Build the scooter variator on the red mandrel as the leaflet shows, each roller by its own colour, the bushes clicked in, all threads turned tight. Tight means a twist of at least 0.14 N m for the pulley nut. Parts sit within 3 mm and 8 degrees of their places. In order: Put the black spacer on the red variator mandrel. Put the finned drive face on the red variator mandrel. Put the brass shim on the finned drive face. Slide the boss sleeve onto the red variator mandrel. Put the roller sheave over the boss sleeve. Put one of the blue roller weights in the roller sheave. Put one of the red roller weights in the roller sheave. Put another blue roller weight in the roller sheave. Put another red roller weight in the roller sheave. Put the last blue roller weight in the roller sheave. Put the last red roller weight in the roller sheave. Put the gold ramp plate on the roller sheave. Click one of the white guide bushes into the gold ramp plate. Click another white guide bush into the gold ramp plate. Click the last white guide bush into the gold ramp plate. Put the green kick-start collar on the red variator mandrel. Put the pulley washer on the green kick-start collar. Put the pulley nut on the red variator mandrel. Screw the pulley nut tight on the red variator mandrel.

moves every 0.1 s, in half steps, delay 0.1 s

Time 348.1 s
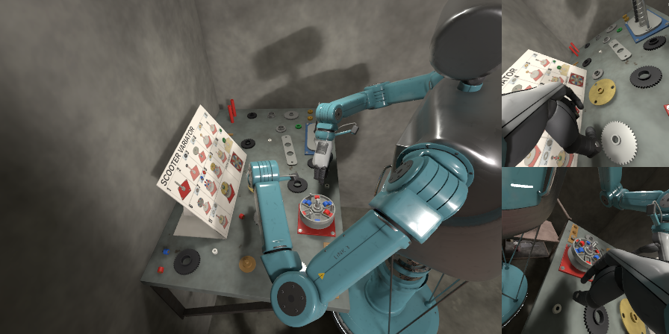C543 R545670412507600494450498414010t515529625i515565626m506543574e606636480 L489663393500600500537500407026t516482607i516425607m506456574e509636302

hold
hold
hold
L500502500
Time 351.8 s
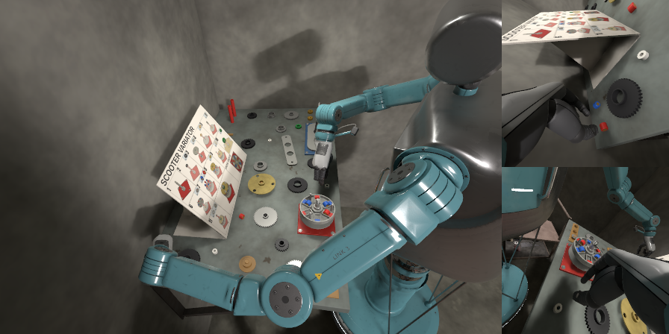C543 R545670412507600494450498414010t515529625i515565626m506543574e606637480 L413674344458591498517506402012t515472624i515435625m507457574e503627304

L492522502
hold
hold
hold
hold
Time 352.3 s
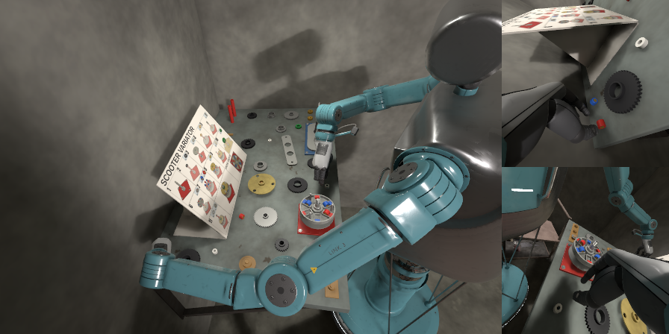C543 R545670412507600494450498414010t515529625i515565626m506543574e606637480 L412676344457590498517506402012t515473624i515434625m507457575e502628306

L502510499
L501522497
L497528499500502500500
L491528500
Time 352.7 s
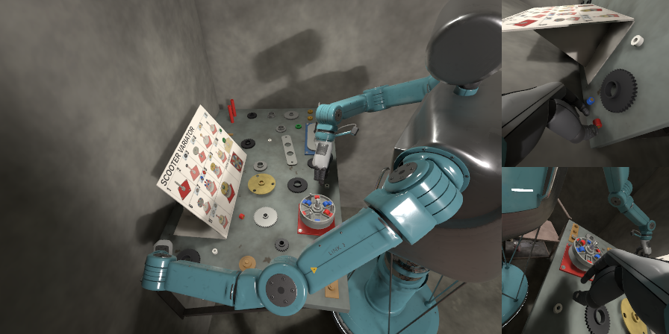C543 R545670412507600494450498414010t515529625i515565626m506543574e606637480 L412680343457590498516505401012t515473624i515434625m507457575e502629308

L491524500
L490520498
hold
L498504501
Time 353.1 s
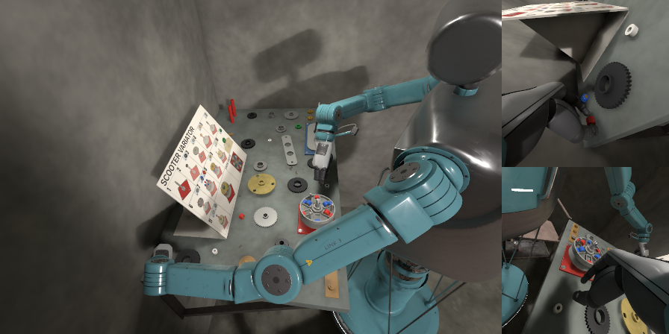C543 R545670412507600494450498414010t515529625i515565626m506543574e606637480 L410684343457590498516506401012t515473624i515434625m507457575e500629313

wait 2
Lt500498500i500501500
Lt500496500i500503500
Li500503500
Lt500496500i500504500
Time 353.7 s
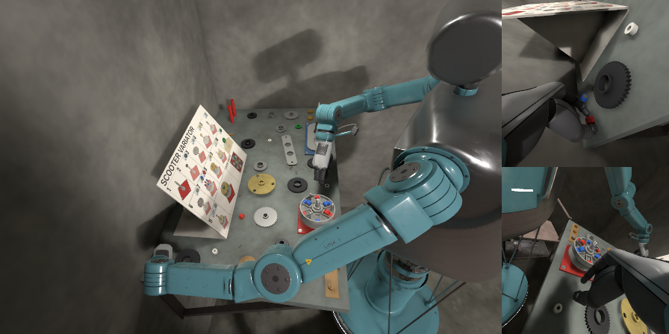C543 R545670412507600494450498414010t515529625i515565626m506543574e606637480 L410684343457590498516505401008t515470624i515436625m507457575e500629313

Lt500497500i500504500
Lt500497500i500504500
Lt499497500i500504500
Lt500501500i500501500
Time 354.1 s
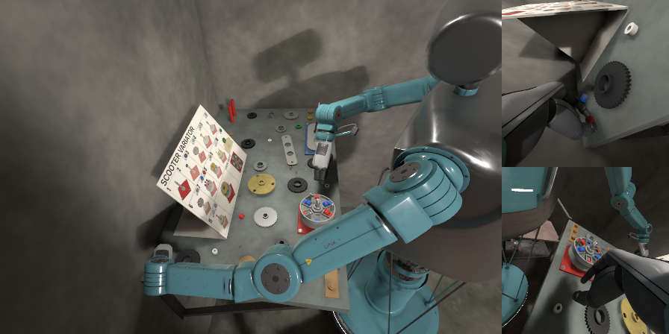C543 R545670412507600494450498414010t515529625i515565626m506543574e606637480 L410684343457590498516505401004t515467624i515440625m507457575e500629313

Lt500497499i500504499m500500499
Lt501493498i501507498m500500497
Li501506498
Lt501492498i501507498m500500497
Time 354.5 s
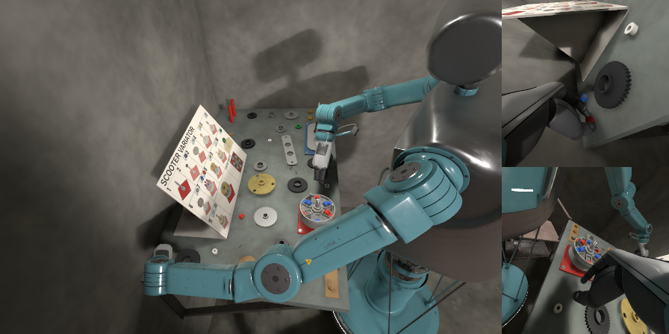C543 R545670412507600494450498414010t515529625i515565626m506543574e606637480 L410684343457590498516505401002t515466624i516441625m507456572e500629313

Lm500500497
Lm500500497
Lm500500497
L500498500
L500486500m500500497
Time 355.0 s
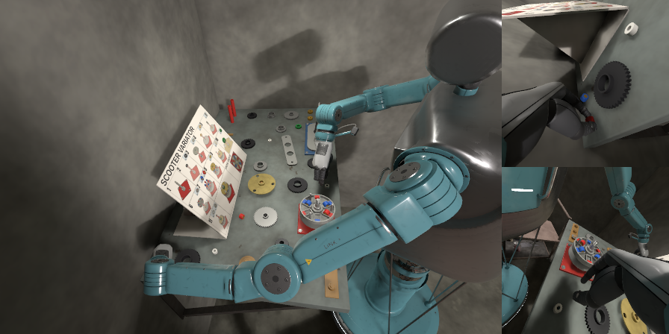C543 R545670412507600494450498414010t515529625i515565626m506543574e606637480 L410684343457590498516505401002t516466624i516441625m507456568e500629313

L500472500
L502454499m500500497
L505436502500502500500
L516414505500506500500m500500497
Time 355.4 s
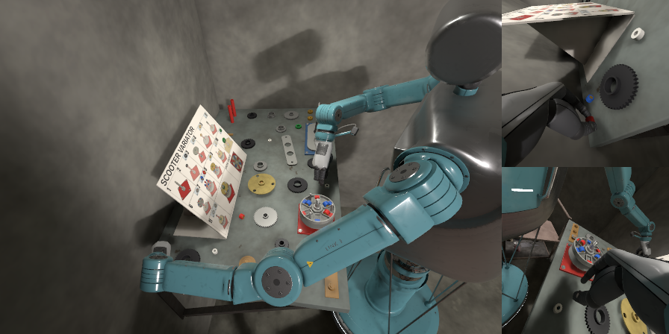C543 R545670412507600494450498414010t515529625i515565626m506543574e606637480 L410677344457590498516505401002t516466624i516441625m507456565e501627308

L532400510501512497500
L554402517500522496500
L572416525499530494500m500499499e511470451
L589438532498538492500
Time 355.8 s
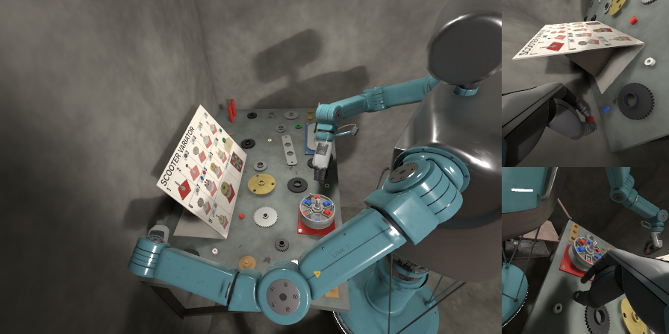C543 R545670412507600494450498414010t515529625i515565626m506543574e606637480 L419657347458591503504505400002t516466624i516441625m507456563e503621298

L602460535500542491500
L608478538500544491500
L611490539498546492500
L612498541498546492500
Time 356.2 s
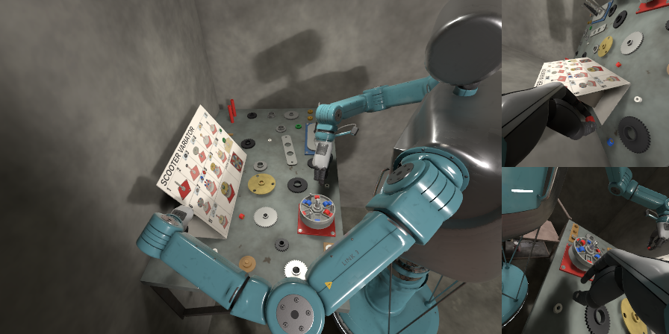C543 R545670412507600494450498414010t515529625i515565626m506543574e606637480 L440649354465593512475503403003t516466624i516441625m507455562e507619290

L612502541497546490500
L612502541495546491500
L612502541495548491500
L612502541496548493500
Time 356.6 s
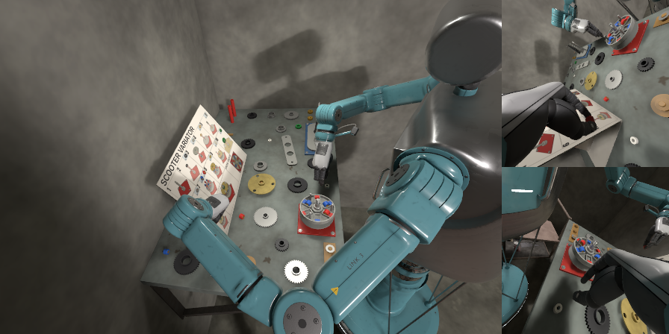C543 R545670412507600494450498414010t515529625i515565626m506543574e606637480 L464650363475595518445502416003t516466624i516441625m507455562e508619288

L611502543495546494500
L611502543495546494500
L611502543495546494500
L613502543493546495500e484524542
